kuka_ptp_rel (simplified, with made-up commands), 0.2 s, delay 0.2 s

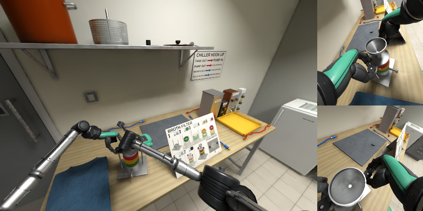R joints 47 1 -61 78 -1 -98 115, 538 35 189, 28 21 -94, 58 -82 -1, 21, tips 15 28 124, 24 65 125, 6 63 124, -10 43 56, -22 42 51. L joints 39 31 -28 73 74 -75 -26, 535 171 188, -23 -24 -94, -71 70 0, 21, tips 16 -28 124, 24 -64 125, 6 -65 124, -10 -42 56, -22 -41 51. Torso joints 443. Base. Camera 90 -11 682, 88 -11 -46, -12 -99 0

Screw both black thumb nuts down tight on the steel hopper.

R: PTP_REL {A1 -0.60, A2 3.79, A3 -0.31, A4 4.41, A5 2.22, A6 4.43, A7 -5.82}
R: GRIP(24.1)
R: SET_thumb({thumb_x -0.5, thumb_y -3.2, thumb_z 0.5})
R: SET_index({index_x 0.1, index_y 2.1, index_z 0.1})
R: SET_middle({middle_x 0.0, middle_y 1.0, middle_z 0.0})
L: PTP_REL {A1 -0.06, A2 0.04, A3 0.01, A4 0.14, A5 -0.02, A6 0.00, A7 0.08}
L: GRIP(24.2)
L: SET_thumb({thumb_x 0.0, thumb_y 3.6, thumb_z 1.0})
L: SET_index({index_x 0.5, index_y -2.0, index_z 0.5})
L: SET_middle({middle_x 0.0, middle_y -1.5, middle_z 0.5})
L: SET_ring({ring_x 0.2, ring_y 0.9, ring_z 1.5})
